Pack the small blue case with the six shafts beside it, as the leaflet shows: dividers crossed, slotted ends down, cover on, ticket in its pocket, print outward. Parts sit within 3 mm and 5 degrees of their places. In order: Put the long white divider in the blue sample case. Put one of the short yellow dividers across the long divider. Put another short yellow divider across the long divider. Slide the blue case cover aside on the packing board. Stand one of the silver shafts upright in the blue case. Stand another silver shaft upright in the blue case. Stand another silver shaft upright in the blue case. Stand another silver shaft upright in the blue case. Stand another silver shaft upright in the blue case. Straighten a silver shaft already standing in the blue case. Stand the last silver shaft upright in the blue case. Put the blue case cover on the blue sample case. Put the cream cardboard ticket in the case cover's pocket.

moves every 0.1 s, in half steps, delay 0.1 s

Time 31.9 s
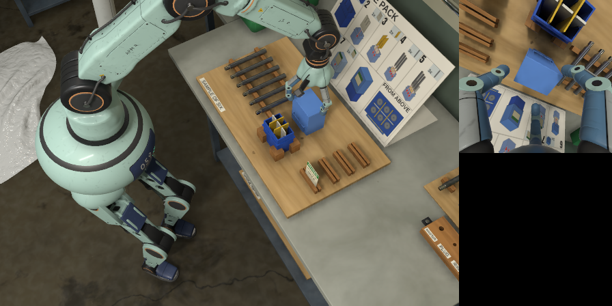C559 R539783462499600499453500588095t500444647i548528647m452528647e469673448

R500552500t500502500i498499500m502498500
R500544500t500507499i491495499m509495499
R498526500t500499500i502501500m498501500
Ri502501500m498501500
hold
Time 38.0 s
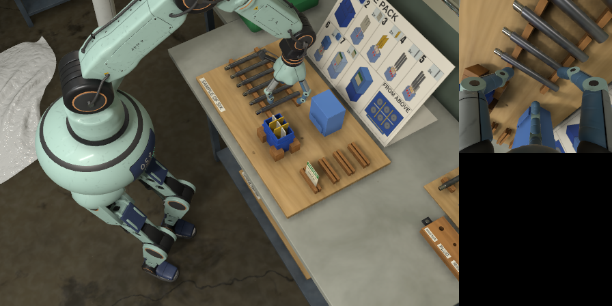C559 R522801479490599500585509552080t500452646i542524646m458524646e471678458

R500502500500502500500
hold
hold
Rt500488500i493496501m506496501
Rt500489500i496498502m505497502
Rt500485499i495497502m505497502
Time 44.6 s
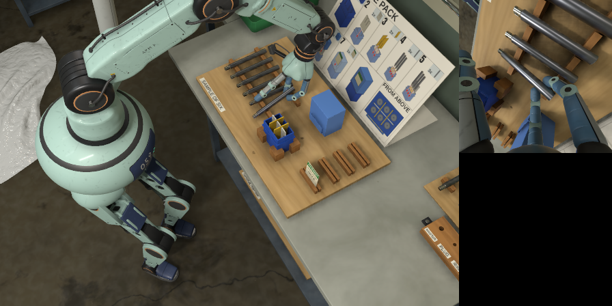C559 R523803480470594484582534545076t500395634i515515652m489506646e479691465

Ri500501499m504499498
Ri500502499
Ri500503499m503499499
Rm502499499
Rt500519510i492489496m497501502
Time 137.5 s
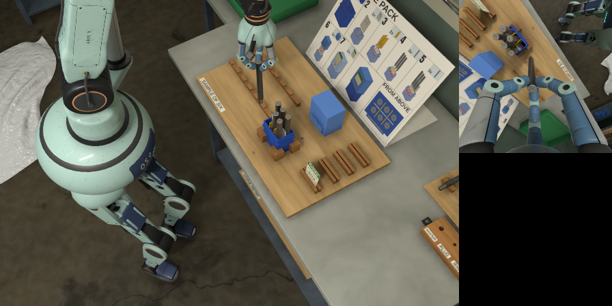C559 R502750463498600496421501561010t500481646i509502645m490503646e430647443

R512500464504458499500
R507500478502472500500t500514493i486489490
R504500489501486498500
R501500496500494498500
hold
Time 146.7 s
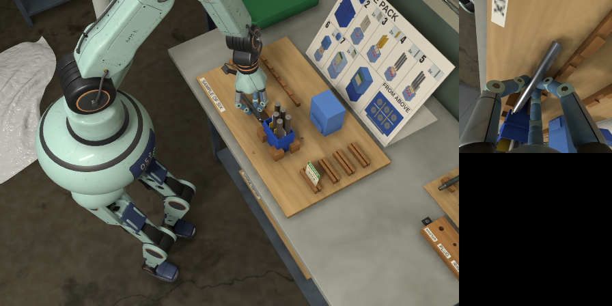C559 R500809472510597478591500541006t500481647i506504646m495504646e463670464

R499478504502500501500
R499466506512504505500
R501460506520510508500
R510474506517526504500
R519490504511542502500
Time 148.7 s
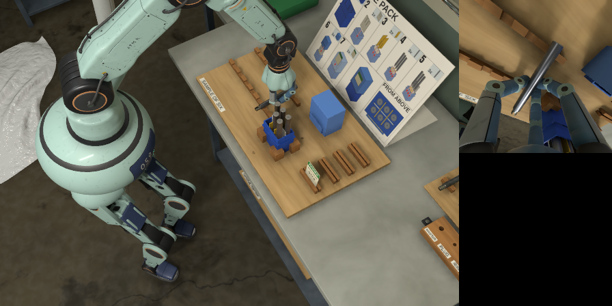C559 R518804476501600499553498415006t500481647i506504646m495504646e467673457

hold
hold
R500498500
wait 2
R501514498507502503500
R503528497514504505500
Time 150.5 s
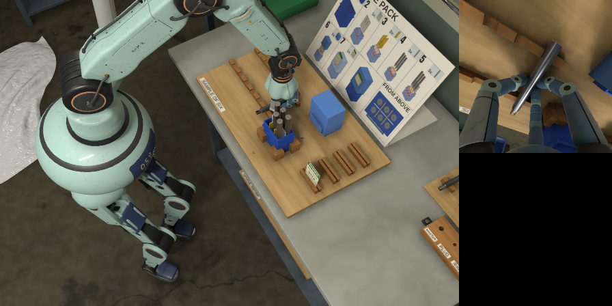C559 R519811476499600505547505412014t500474648i509505646m492505646e472678455

Rt500488502i504502500m496502500
Rt500488501i505503501m496502500
Rt500487501i504503501m496502500
Rt500487500m496503500
Rt500487500m495503501
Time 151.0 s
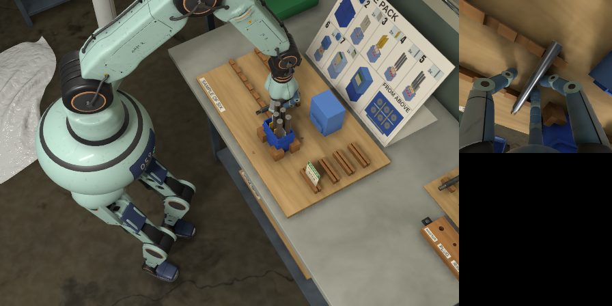C559 R519810476499600505547505412035t500455651i515509646m487507646e472678455

Rt500487499i501500500
Rt500487499
Rt500487498
R500498500t500485496
R500484500t500485496
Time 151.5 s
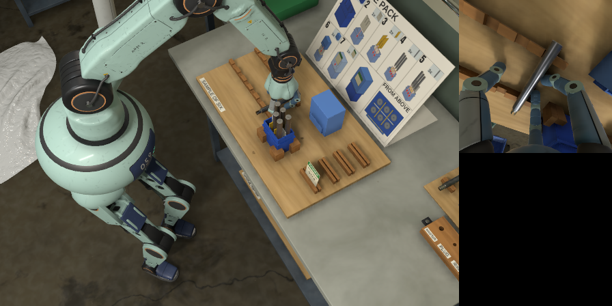C559 R519810476499600505547505412053t500435650i516509647m483510647e472678455

R500468500500498500500t500485495
R502460500500486502500t500489496
R502464501500474502500t500491497
R505478503500458502500t500494498
R505494505500444502500t500495499
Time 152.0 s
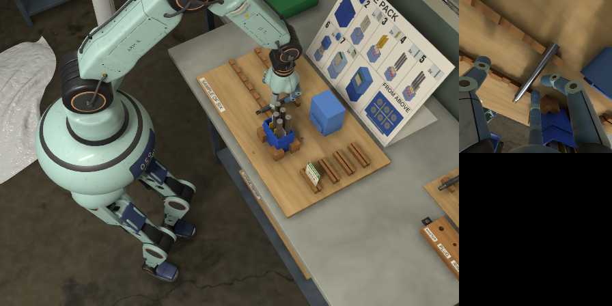C559 R519803476498600506555506417067t500415643i516509647m483510647e468674454

R505500505499438502500t500495498
R505500505498438500500t500495498
R505500505500438500500t500495498
R506498507500438502500t500496498
R504498507499436502500t500496498
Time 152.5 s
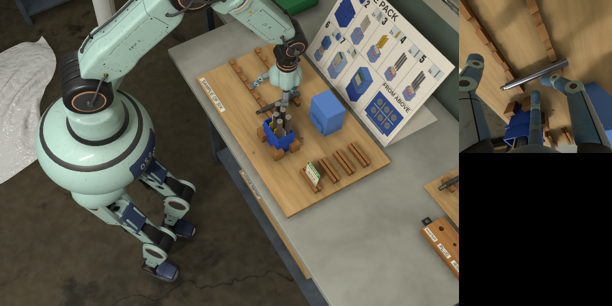C559 R520802477494600503591506459072t500407641i516509647m483510647e469675456

R504500507499438502500t500495497
R503500505500440502500t500496498
R505500505500438502500t500496498
R505498505500442500500t500497498
R504500507500448500500t500496497
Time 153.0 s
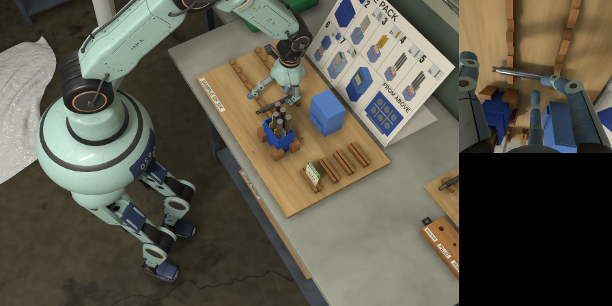C559 R521801478492600498598508517077t500400637i516509647m483510647e471677458

R501500506498460500500t500496497
R501500504498474500500t500498499
R500498502500488500500t500499499
R500500500t500499499
Rt500499499
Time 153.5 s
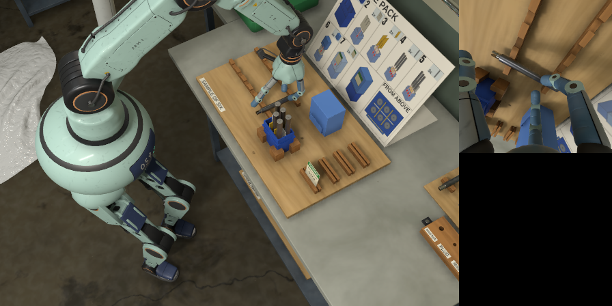C559 R522801479493600495587509548080t500396635i516509647m483510647e470678460

Rt500499500
hold
hold
R500520498t500502501
R501540498t500502501
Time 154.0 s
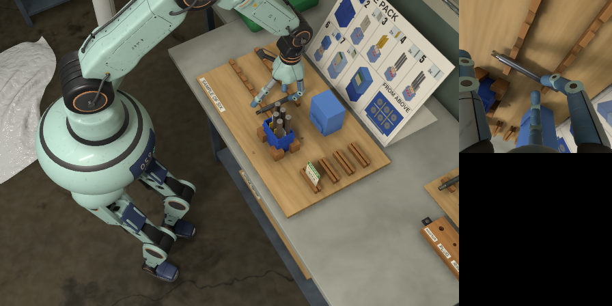C559 R522802479493600495587509548080t500395634i516509647m483510647e471678460

R501544498
R500534500500502500500t500499499
R498518500t500498499
R500506500i499501500
Ri499500500
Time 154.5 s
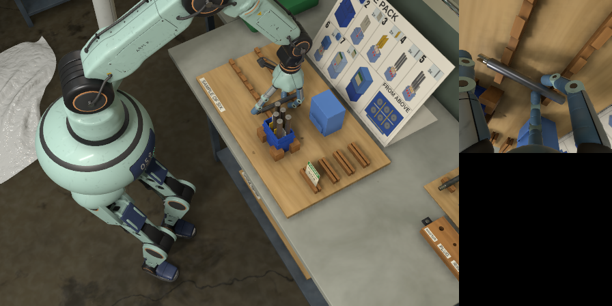C559 R522810479492600495588509547081t500395634i517509647m483510647e474683461

Rt500502501
Ri495497500m505497500
Rm505497501
Rt500499499i495497500m505497500
Rt500498499i495497500m506496499
Ri495497500m505497499
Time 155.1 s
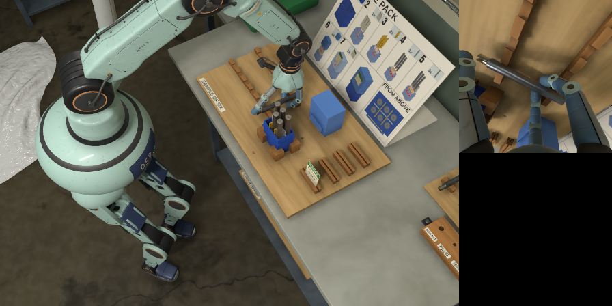C559 R522810479493600495588509547074t500397635i514508648m487508647e474683461

Ri494497500
Rt500501501i493497499m506497499
Rt500502501i491496497m508496498
Ri487495494m509497497
Rm511497496
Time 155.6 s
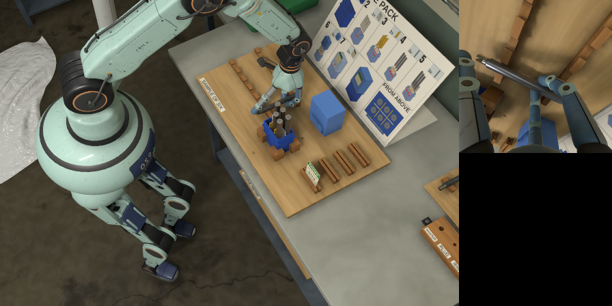C559 R522810479493600495588509547071t500396635i512506649m489505648e474683461

Rt500499499i487497494m512497494
Rt500498499i488498494m510499495
Ri496500497m504500497
R500498500500500502500i500501499m499501499
R507490503495500512500t500501501i502501501m498501501
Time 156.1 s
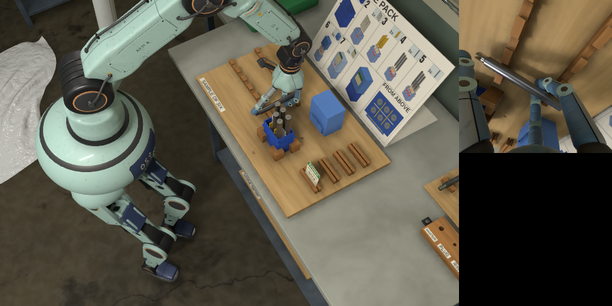C559 R522810479492600495588509547063t500395634i506504646m494504646e474683461

R512480507487500524500i502501501
R512470509483500531500i502501501m499501501
R510464506484500528500
R505474503490500519500
Ri499500499m501500498
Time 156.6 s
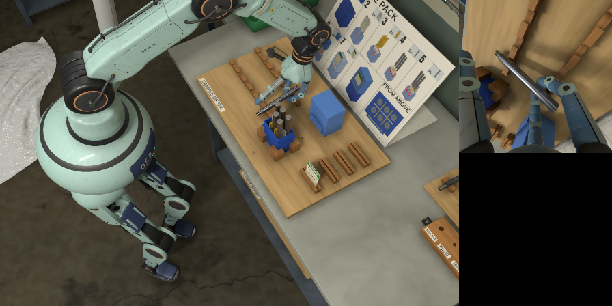C559 R524804480473595485584531545068t500396635i510506647m491505647e478691464

R500498500i498499498m502500498
Ri497498498
Rt500516509i499499500m500499500
R500486500499500502500t500534512m499500500
R500470498
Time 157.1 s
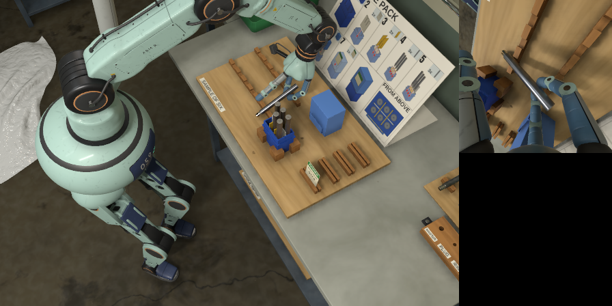C559 R524803480470594483583535544066t500399637i509505647m491506646e479692465

R496462499t500522503i499500499
R491460496t500521500
R488460493503500495500t500520500
R485460489506500490500t500519500
R479460489505500488500t500513500
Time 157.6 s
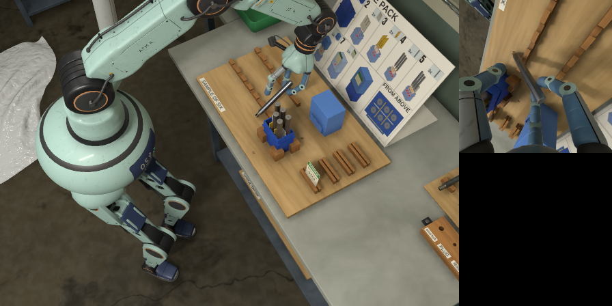C559 R522793479470594484583534544039t500443647i510506647m488507647e475685463

R476464487505500488500t500512500
R474466486507500488500t500512500
R472470484507500488500t500512500
R471476482505500488500t500512500
R472480484506500490500t500513500
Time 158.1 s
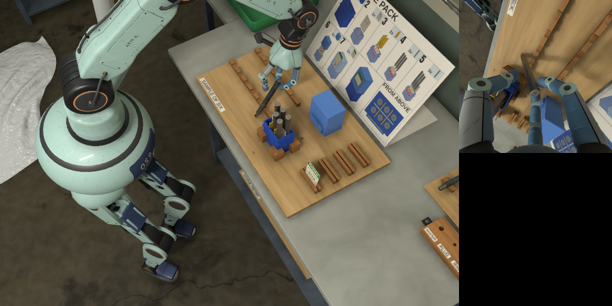C559 R516784476482598490586521546025t500463647i510506647m489506647e464670457

R474484486506500492500t500513500
R474486486504500493500t500513500
R476488485503500493500t500513500
R476492487503500493500t500502499i495497498m505497498
R486496493503500495500t500505496i488492493m513492493
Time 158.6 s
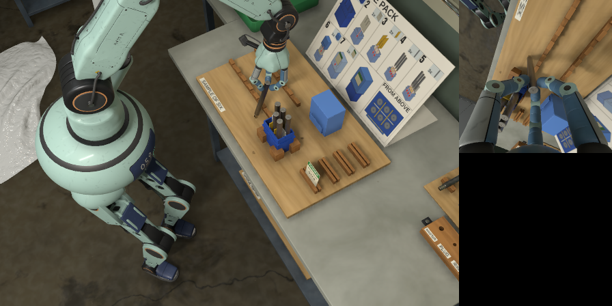C559 R509780471490599494587511547013t500481648i510506647m489507647e455661452

Rt500510492i481488487m520488487
Rt500513492i481489487
Rt500515492i483491488
R500496500
R500480500t500514493m516490489
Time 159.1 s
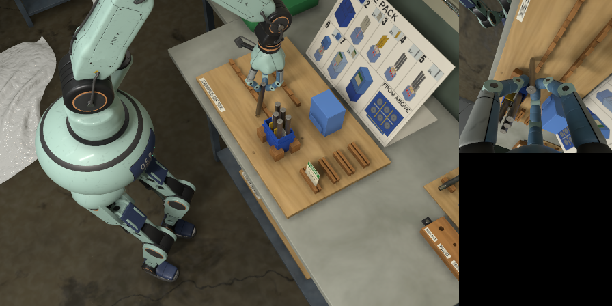C559 R507780471492600496588509547009t500480646i507504645m492505645e452659451

R500460500500496500500
R498446499500474502500
R493440497502450501500
R491446496502438501500
R491454496502432501500i485490489m515488489
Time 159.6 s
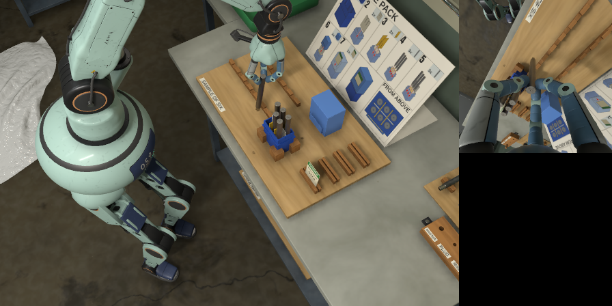C559 R506769470493600495577509563008t500480646i506504645m493505645e446655450

R493460496502432501500
R492460494502432501500
R490460492502430501500
R489460490504430501500
R489462488504432501500t500515493i485491490m514488489
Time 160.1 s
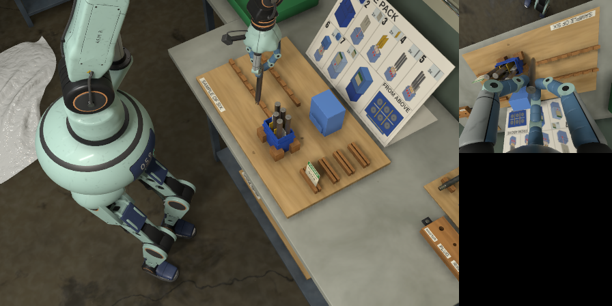C559 R504758469496600494523507597008t500480646i506503645m493505645e438651447

R491464488502432501500
R495472487502434501500
R498482482502436501500
R501494479502436500500i486490490m513487489
R505500476502436500500
